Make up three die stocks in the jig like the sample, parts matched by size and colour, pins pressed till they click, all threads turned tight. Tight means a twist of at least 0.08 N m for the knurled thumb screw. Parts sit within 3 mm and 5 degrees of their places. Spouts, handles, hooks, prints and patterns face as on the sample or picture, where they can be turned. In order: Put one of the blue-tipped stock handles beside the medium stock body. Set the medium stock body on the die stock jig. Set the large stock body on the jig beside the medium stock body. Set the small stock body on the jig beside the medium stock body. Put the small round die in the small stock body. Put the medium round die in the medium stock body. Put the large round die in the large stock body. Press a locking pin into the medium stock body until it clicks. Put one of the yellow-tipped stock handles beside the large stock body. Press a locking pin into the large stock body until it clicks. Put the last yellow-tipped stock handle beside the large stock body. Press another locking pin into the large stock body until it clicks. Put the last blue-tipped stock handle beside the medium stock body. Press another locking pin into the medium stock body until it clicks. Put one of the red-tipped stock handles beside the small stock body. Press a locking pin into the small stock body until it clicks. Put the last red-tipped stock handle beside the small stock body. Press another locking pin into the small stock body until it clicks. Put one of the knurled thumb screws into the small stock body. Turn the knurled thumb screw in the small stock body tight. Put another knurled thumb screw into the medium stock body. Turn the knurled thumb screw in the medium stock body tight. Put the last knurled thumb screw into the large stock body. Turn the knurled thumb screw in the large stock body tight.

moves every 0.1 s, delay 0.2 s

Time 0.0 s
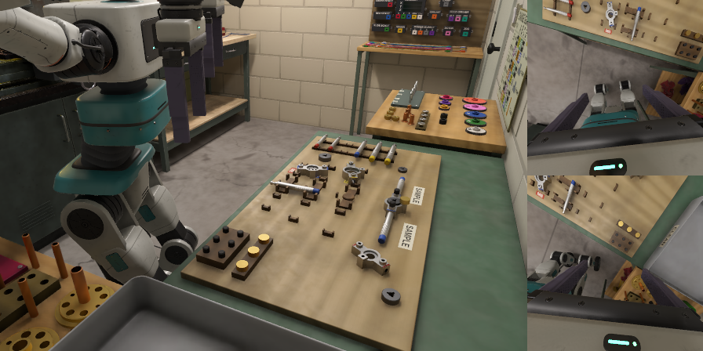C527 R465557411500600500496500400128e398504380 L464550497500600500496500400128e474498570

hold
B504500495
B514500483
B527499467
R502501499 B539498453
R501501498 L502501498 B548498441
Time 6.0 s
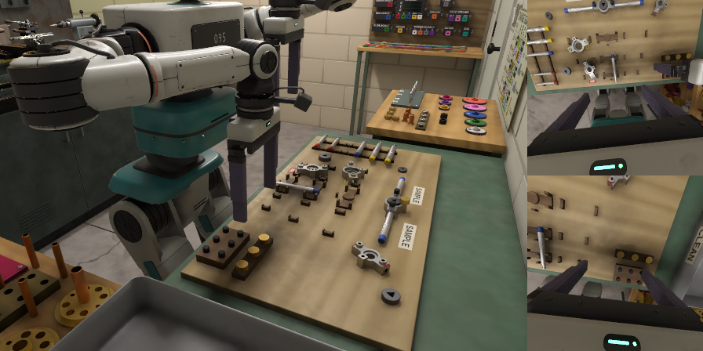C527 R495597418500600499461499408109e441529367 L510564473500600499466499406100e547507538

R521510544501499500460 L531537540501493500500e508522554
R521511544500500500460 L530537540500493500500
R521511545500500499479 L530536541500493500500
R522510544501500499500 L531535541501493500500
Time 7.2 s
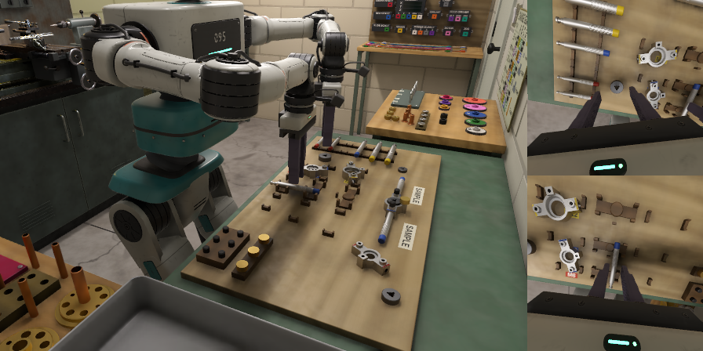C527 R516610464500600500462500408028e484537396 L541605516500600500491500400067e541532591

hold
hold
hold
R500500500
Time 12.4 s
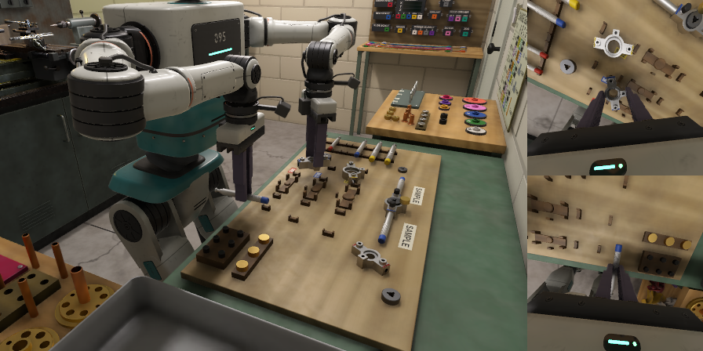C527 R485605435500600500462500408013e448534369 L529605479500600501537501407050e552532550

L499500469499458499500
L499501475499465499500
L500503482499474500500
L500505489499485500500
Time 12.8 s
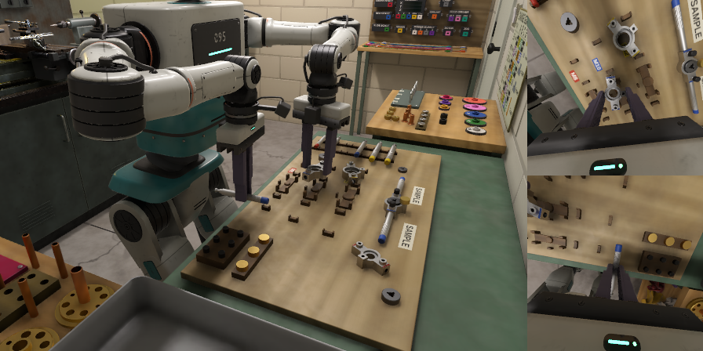C527 R485605435500600500462500408013e448534369 L529605466500600501584500445050e551533537

L500505495500494500500
L499504499500498500500
L500502500
hold
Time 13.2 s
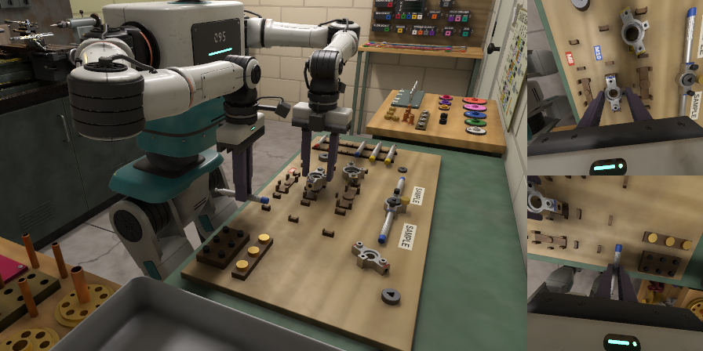C527 R485605435500600500462500408013e448534369 L529608463500600500591500458050e550535535

hold
hold
L500502500
L500505500
L500507500
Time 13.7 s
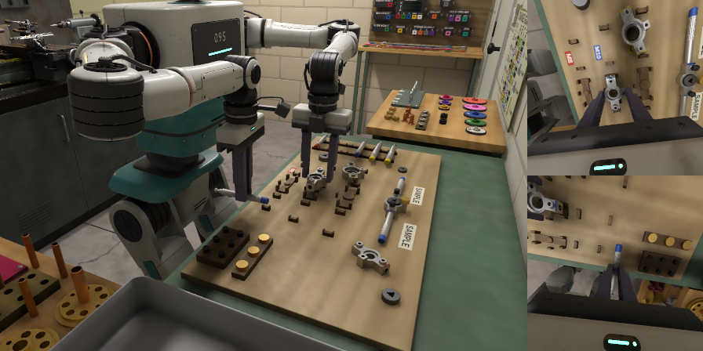C527 R485605435500600500462500408013e448534369 L529608463500600500591500458050e550535535

L500508500
L500507500
L500506500500500500510
L500503500500500500509
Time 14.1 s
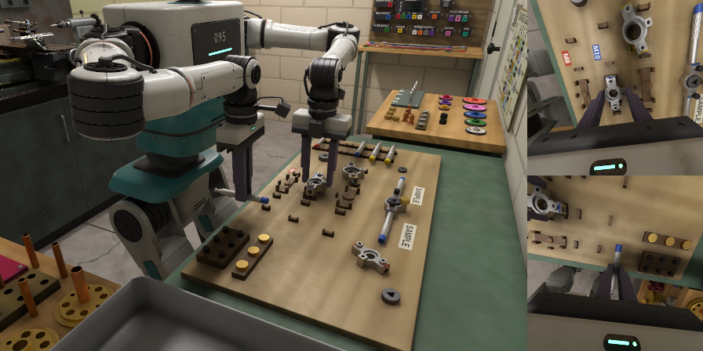C527 R485605435500600500462500408013e448534369 L529612463500600500591500458050e550537535

L500502500
hold
hold
hold
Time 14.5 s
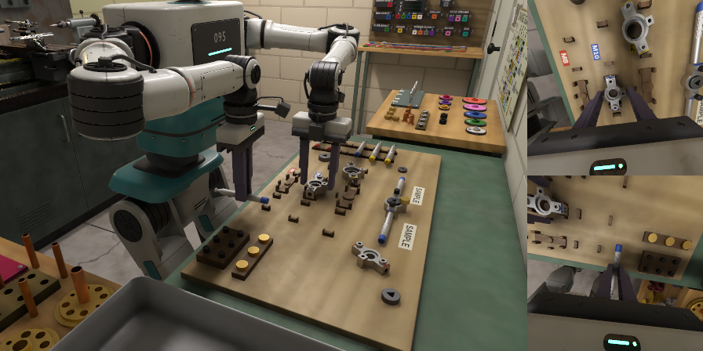C527 R485605435500600500462500408013e448534369 L529613463500600500591500458059e550538535

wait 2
L500492500
R501500500500501500500 L501485501500500500517
R503500500500505500500 L505483505500499500500
R507499500500511500500 L511486509500496500500
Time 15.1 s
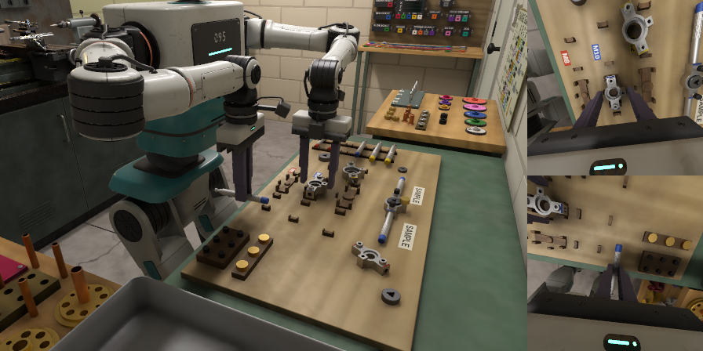C527 R485605435500600500461500408013e448534369 L529610463500600500591500458059e550536535

R515499501500521500500 L523491518500492500500
R521500502500531500500 L534496527500489500500
R527500503500540500500 L542499533500486500500
R530499503500545499500e520500510 L544501534501485500500
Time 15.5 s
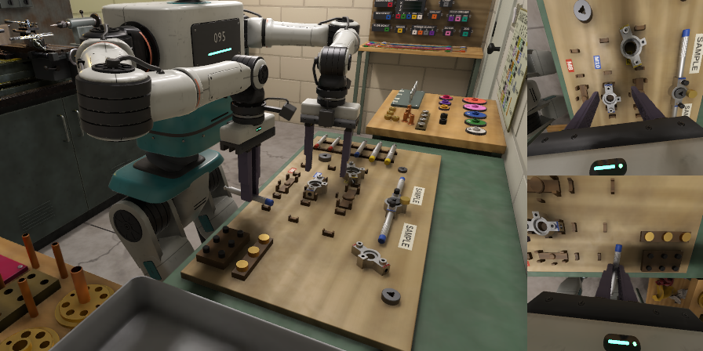C527 R492606435499600500430500429013e452534371 L541606473500600500596500470076e552534545

R531499503500547499500e520497510 L538503529501487500500
R531500503500547499500 L528504522500490500500
R531501503500546499500 L516506513500494500500
R529503503500543499500 L507505505
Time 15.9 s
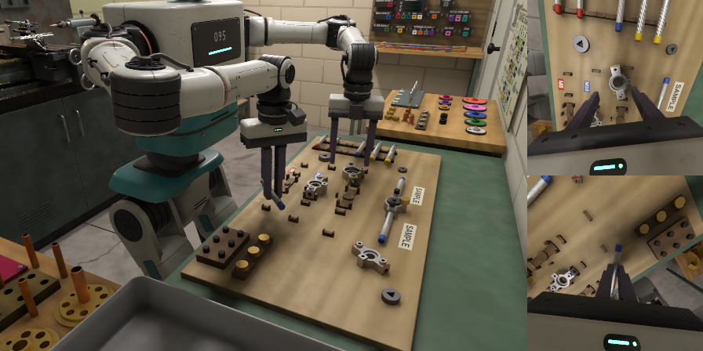C527 R504606437500600500401500483013e461534375 L554607484499600500599501487076e552534559

R523507502500536499500 L502505501
R517511501500527500500
R510512501500515500500 L500501500
R504510500500506499500
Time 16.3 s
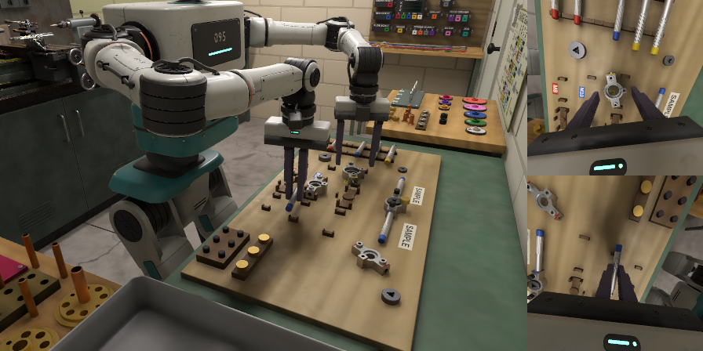C527 R515609438499600500407499537013e467537380 L556609485499600500599501489076e551535560

R501506500500502499500
R500504500
hold
hold
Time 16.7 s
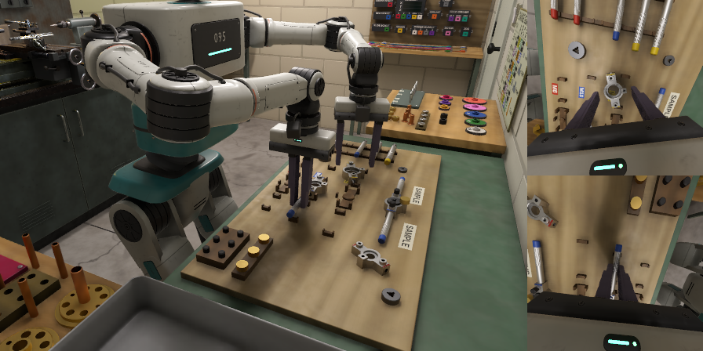C527 R516612438500600500409500542013e468539380 L556609485499600500599501489076e551535560

hold
hold
R500503500 L500505500
R499507499 L499509500
R499508499 L499512500
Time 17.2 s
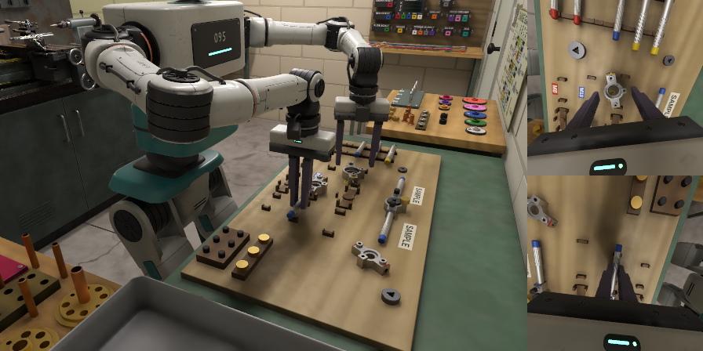C527 R516613438500600500409500542013e468539380 L556609485500600500599500489076e551535560

R500506500 L499513500
R501503502 L500511500
R502501505 L501508499500500499472
R503501507 L500505500
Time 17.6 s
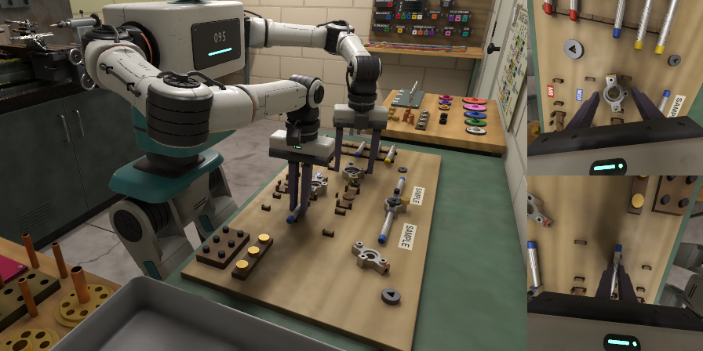C527 R516615438500600500409500542013e468540380 L556614485499600500599501489076e551538560

R504501509 L500503500
R504501509
R504501509 L500501500
R503501506
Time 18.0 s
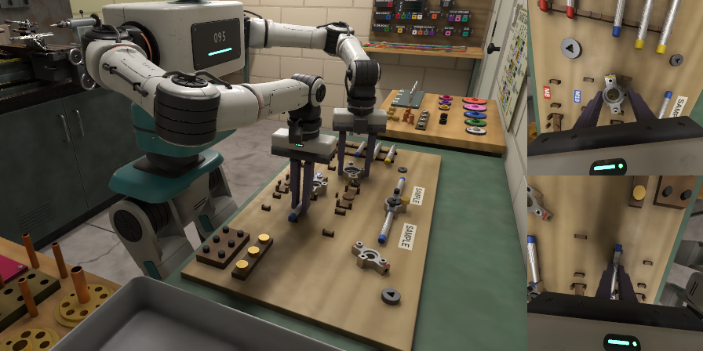C527 R517615441500600500409500542013e471541383 L556616485500600500599500489058e551538559

R502501504
hold
hold
R501500502500500500510
R501499502
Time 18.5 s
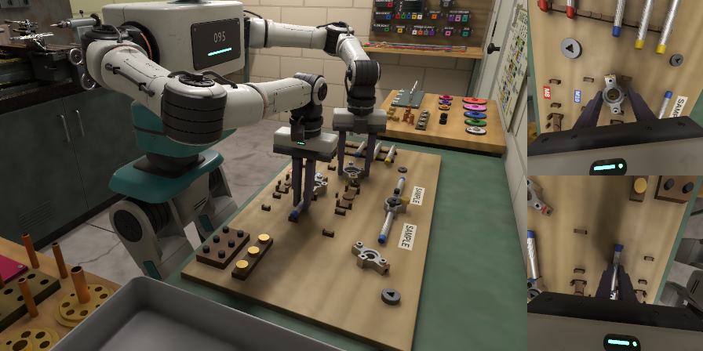C527 R518615443500600500409500542013e472541384 L556616485500600500599500489058e551538559

hold
hold
hold
hold
hold
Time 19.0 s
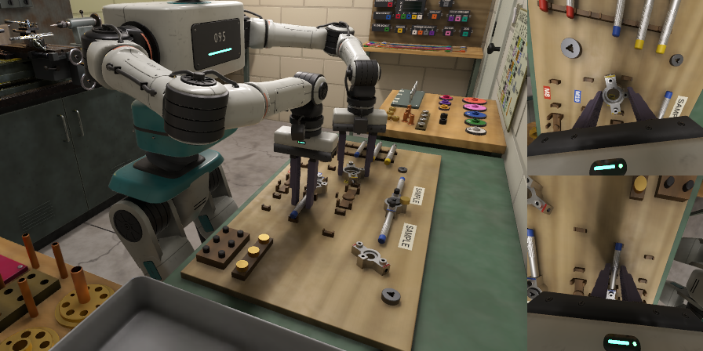C527 R518615443500600500409500542023e473541384 L556616485500600500599500489058e551538559

hold
R500492500
R501484499500500500540
R503481495500502500540
R507482489500504500540 L500500500
R513488478500507500540 L500493500
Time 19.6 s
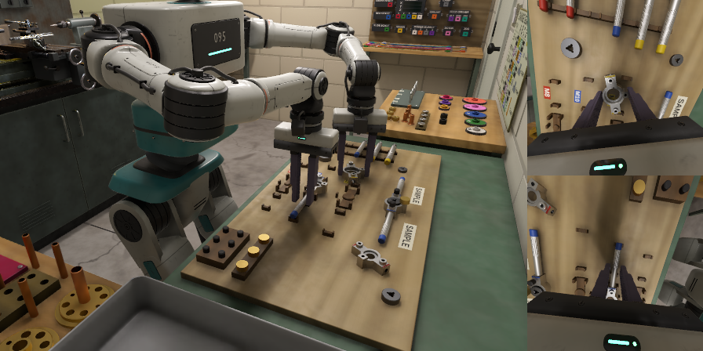C527 R518610443500600500409500542023e472538384 L556616485500600500599500489058e551538559

R519494467500511500540 L500485499
R523498459500514500538 L499479493500501500500e501488496
R525500454500516500500 L496478486500504500500e502486486
R527501452500517500500e496498497 L493484474500508500500
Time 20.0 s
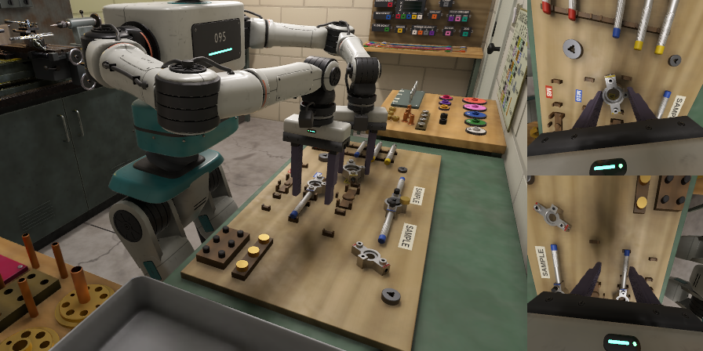C527 R525606432500600500416500554086e469536381 L556612485500600500599500489058e552536559

R527500452500517500500e500497500 L490491463500511500500
R527499453499516499500e505495503 L488495453500514500500
R524502456499515499500 L486500451500515500500
R521502464499512499500 L489501457499513500500
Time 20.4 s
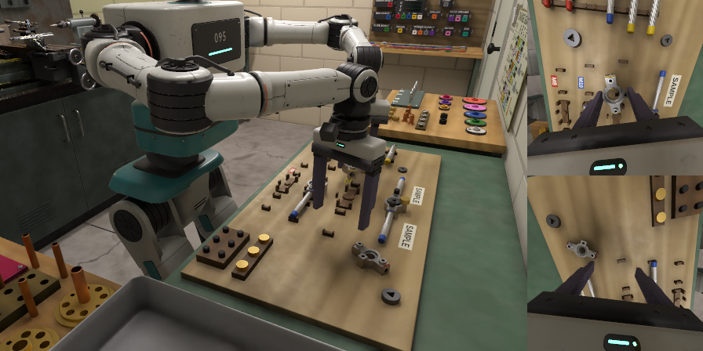C527 R539606409499600500434499575097e469535381 L552607469500600501596501472058e552533543

R516503473499509499500 L492502469499509500500
R509505485499505499500 L495504483499505500500
R504506494 L498505493499503499500
R501505499500501500500 L500504498
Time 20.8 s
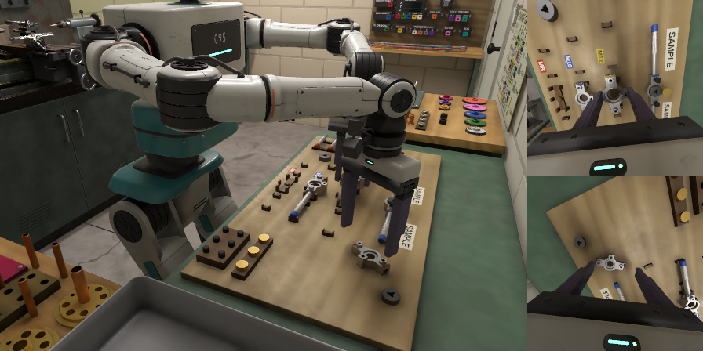C527 R546607397500600500446500584097e472536383 L548608455499600501591501459058e549534529

R501503501 L500502500500500500500
hold
R500501500
hold
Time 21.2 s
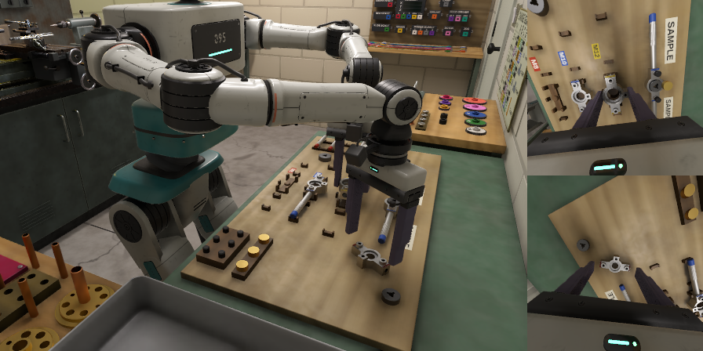C527 R546609396500600500447499585097e472537384 L548610454500600500591500458058e549535529

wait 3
R499499500
R499499501
hold
hold
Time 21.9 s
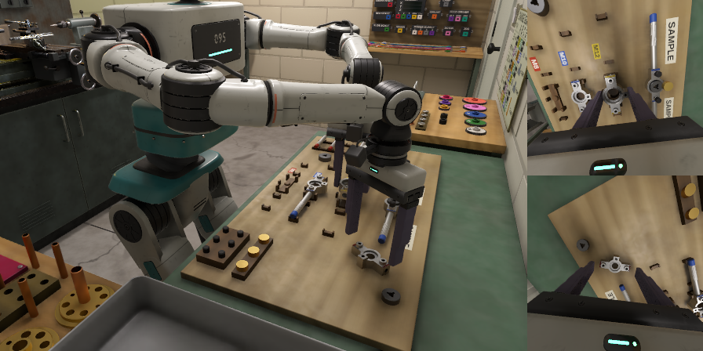C527 R546609396500600500447500585097e472537383 L548610454500600500591500458058e549535529

R500500500
hold
R500502500 L499500500
R500506500 L499503500
R500510500 L500506500
R500512500 L500508500
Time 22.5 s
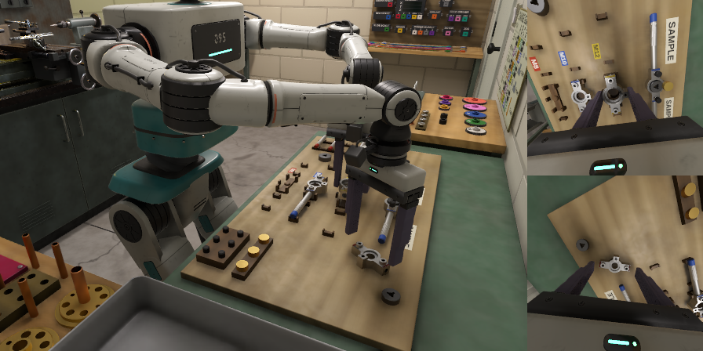C527 R546611396500600500447500585097e472537384 L548611454500600500591500458058e549536529

R500511500 L500507500
R500509500 L500505500
R500506500500500500472 L500504500500500500510
R500504500 L500503500500500500509
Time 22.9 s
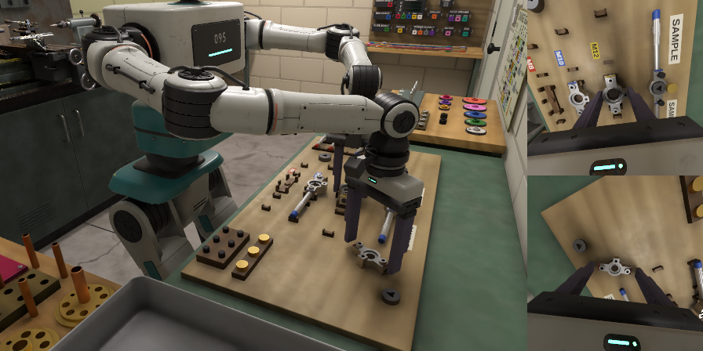C527 R546615397500600500447500585097e473539384 L548614454500600500591500458058e549537529

L500502500
R499501499
hold
R500501500500500500500 L500500500
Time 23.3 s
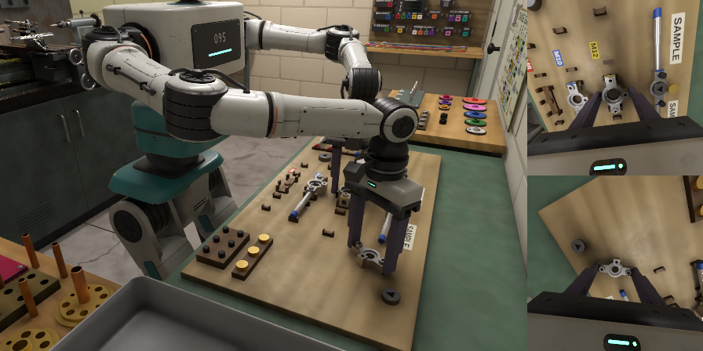C527 R546616396500600500447500585079e473540384 L548615454500600500591500458067e549538529

R500501500
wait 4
L500492500
R500499500 L500484500
R500493500 L500481500
R500484501500499500500 L500482501
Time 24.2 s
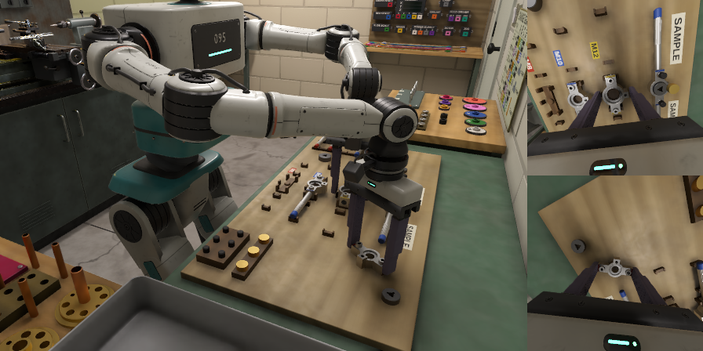C527 R546616396500600500447500585079e472540384 L548612454500600500591500458067e549536529

R498476506500495500500 L505487504
R494474513500490500500 L511493509500501500472
R489479525500480500500 L521498519500502500500
R484486536500471500500 L530499527500503500500
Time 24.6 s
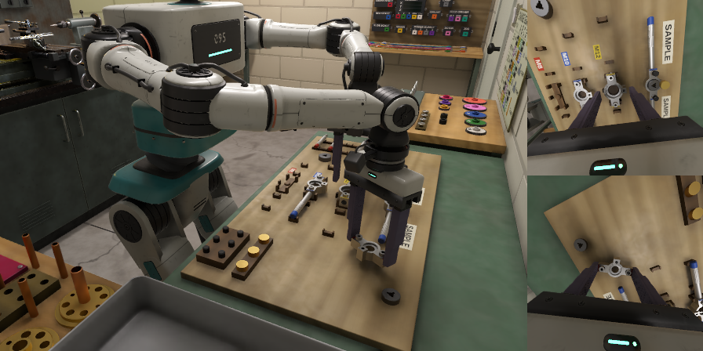C527 R545607399500600500440500580079e471536383 L550606456500600500590500457067e550533531

R480493545500464500500 L539500535500504500500
R478497551500459501500 L544500539500504500500
R476499554500457501500 L546501540500504500500
R476500554501457501500 L545500540500504500500
